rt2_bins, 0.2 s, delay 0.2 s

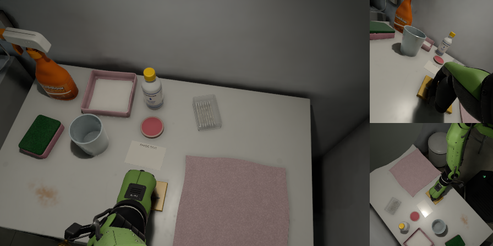R 501 -263 7, 5 7 -100, 100 -1 5, 0, tips 17 39 106, 19 51 108, 7 44 73, -10 40 64. Camera 363 -402 677, 45 8 -89, 17 -99 -1

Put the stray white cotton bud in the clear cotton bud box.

0 129 128 132 131 127 125 255 128 128 128 128 128 128 128 128 127 128 128 127
